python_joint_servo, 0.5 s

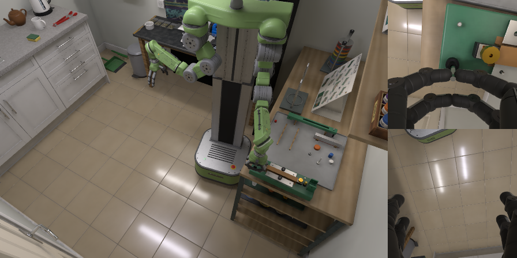R joints 101 -35 70 79 117 152 34, 22 -514 143, 0 0 -100, 95 -31 0, 126, tips 18 -74 147, 18 74 147, -18 74 147, -18 -74 147. L joints 12 -21 80 35 39 -116 -65, 485 281 84, 0 0 -100, 4 100 0, 2, tips 18 9 130, 18 -8 130, -18 -6 129, -18 6 129. Torso joints 792. Base. Camera 1246 241 1341, -57 -24 -79, -34 94 -4
right.servo_j([1.757, -0.613, 1.223, 1.382, 2.041, 2.646, 0.595])
right.gripper.move(0.126)
right.move_thumb(0.018, -0.074, 0.147)
right.move_index(0.018, 0.074, 0.147)
right.move_middle(-0.018, 0.074, 0.147)
right.move_ring(-0.018, -0.074, 0.147)
left.servo_j([0.204, -0.359, 1.403, 0.608, 0.675, -2.024, -1.140])
left.gripper.move(0.002)
left.move_thumb(0.018, 0.009, 0.130)
left.move_index(0.018, -0.008, 0.130)
left.move_middle(-0.018, -0.006, 0.129)
left.move_ring(-0.018, 0.006, 0.129)
torso.move(0.792)
base.move(0.000, 0.000, 0.000)

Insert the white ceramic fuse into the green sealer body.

left.servo_j([0.203, -0.354, 1.394, 0.607, 0.671, -2.017, -1.143])
left.gripper.move(0.000)
left.move_thumb(0.018, 0.005, 0.128)
left.move_index(0.018, -0.002, 0.128)
left.move_middle(-0.018, -0.002, 0.127)
left.move_ring(-0.018, 0.002, 0.127)
